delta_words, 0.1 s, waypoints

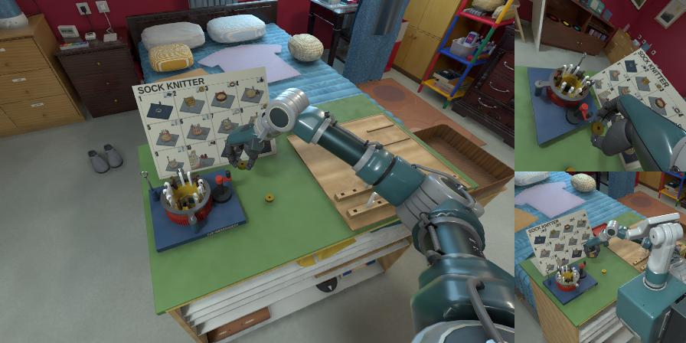R -40 487 479, -1 100 1, -88 -1 48, 19, tips 15 31 124, 24 65 125, 6 64 125, -10 43 56, -22 41 51. Base. Head -20 47. Camera 648, 0 73 68, 100 0 0

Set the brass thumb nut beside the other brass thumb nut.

R right 34 down 35 away 33 ccw 1 close 14t502512497i499494499m500495498r500500500l500500500 B500500500 E497500
